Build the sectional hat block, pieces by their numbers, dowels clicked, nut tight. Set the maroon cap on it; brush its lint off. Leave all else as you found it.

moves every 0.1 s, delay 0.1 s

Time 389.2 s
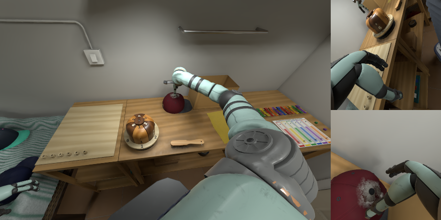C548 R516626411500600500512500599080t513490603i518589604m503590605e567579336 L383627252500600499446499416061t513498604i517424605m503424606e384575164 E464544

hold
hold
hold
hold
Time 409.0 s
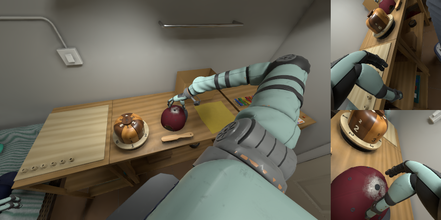C549 R523628365500600500403500522080t513489603i517586605m504590605e593543325 L381627242500600499454499411061t513498604i517424605m503424606e390575154 E459546

Re504509498
Re507514496
Re508516495
Re509519494
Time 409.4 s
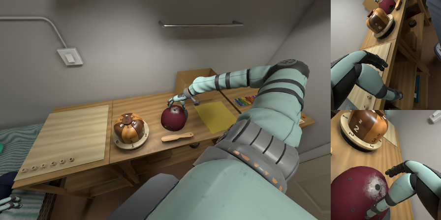C549 R523628365500600500403500522080t513489603i517586605m504590605e595546324 L381627242500600499454499411061t513498604i517424605m503424606e390575154 E459546

Re509524493
R500499499e509530492
Re509534490
Re507537489
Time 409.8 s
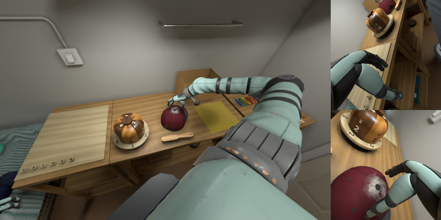C549 R523628365500600500403500522080t513489603i517586605m504590605e599557321 L381627242500600499454499411061t513498604i517424605m503424606e390575154 E459546

R503499500500501501500t500508501i500499500m500497500e506541486
R515499504500505500500t500510501i500497500m500495500e508527484
R529500507500510500500i500498500m500495500e512507483
R539501509500513500500m500495500
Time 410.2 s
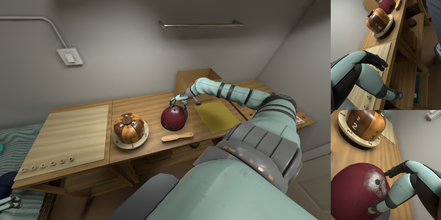C549 R528628367500600500404500528074t513497604i517581607m504586605e603571315 L381627242500600499454499411061t513498604i517424605m503424606e390575154 E459546

R544504511500515500500m500495500
R545511512500515500500i501503498
R543519511500514500500t500503501i501506499m500499500
R541523511501513500500t500508501i500502499m500499500
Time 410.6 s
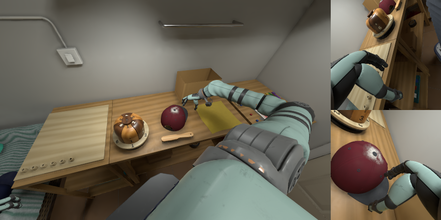C549 R547632372499600499413500549068t513499604i517579607m504581605e609571306 L381627242500600499454499411061t513498604i517424605m503424606e390575155 E459546

R537527510501512499500t500499500i500503498m500499500
R527535507500510499500
R516541505500507499500i500503498
R508537503501504499500i500503498
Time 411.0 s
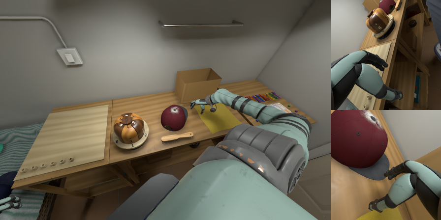C549 R561647376499600499422500563067t513500604i517579607m504580605e610579301 L381627242500600499454499411061t513498604i517424605m503424606e390575155 E459546

R502530501i500503498
R500521499i501504498
R500512499500500500500t500506501i500504499m500498500
R500505499t500513501i501500500m500495500
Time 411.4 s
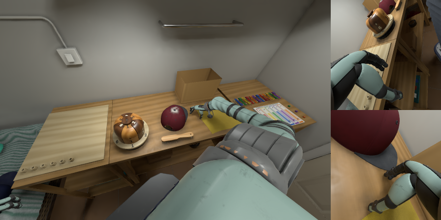C549 R562660376500600500423500564068t513499604i517579607m504580605e606589300 L381627242500600499454499411061t513498604i517424605m503424606e390575154 E459546

Rt501518501i500496501m500494500
Rt500511500i500498500m500495500
Rt501507500i500499500m500498500
R498501501t500499500i500502499m500502500
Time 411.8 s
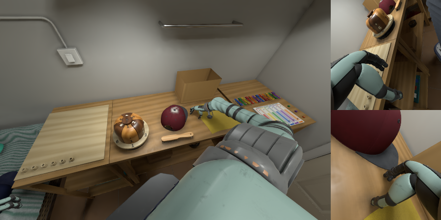C549 R563660377500600500423500564053t513510605i518577608m504575605e605590301 L381627242500600499454499411061t513498604i517424605m503424606e390575155 E459546

R492502502t500496500m500503500
R486502504t500495500i500505498
R484502507500499500500t501497500i500506498m500502500
R485502510500497500500t501498500i501507498m500502500
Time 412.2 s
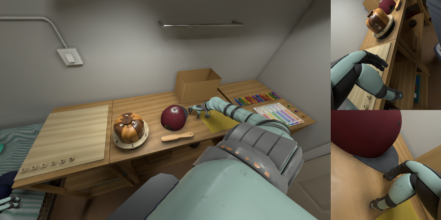C549 R558660378500600500423500564059t512504605i517574608m504577605e604590302 L381627242500600499454499411061t513498604i517424605m503424606e390575155 E459546

R485502511500497500500t501501500i501505498m500501500
R484502511500497500500t501506500i501503498m500499500
R484501511500497500500t501512500i500499499m500497500
R485502510499497500500t500512500i500498499
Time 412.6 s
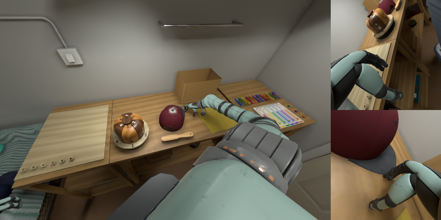C549 R552660383499600501420499561058t513505605i517574608m504577605e600592307 L381627242500600499454499411061t513498604i517424605m503424606e390575155 E459546

R484502509499497499500t499492499i501508497m500503500
R483502508500498499500t499487499i501511497
R487502506500498499500i501514497
R494501502t501492499i501507499
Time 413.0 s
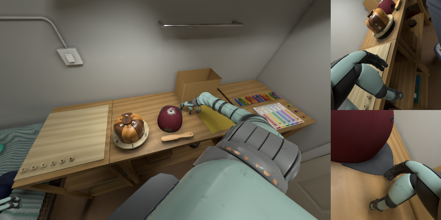C549 R545660387500600500418500558064t512501605i518579605m504577605e595594312 L381627242500600499454499411061t513498604i517424605m503424606e390575155 E459546

Rt501498500i500501501m500504501
R500501499t501501500i500498501m500505501
Ri500497501m500506501
R500499500500500500500
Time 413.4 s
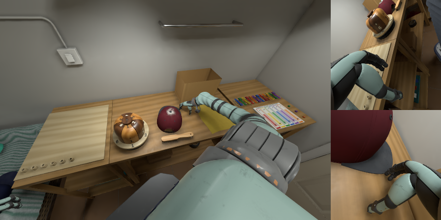C549 R544660387500600501418500557069t513497604i518581605m503577604e593594313 L381627242500600499454499411061t513498604i517424605m503424606e390575155 E459546

Rt500501500m500507501
Rm500505501
hold
hold
R495500498
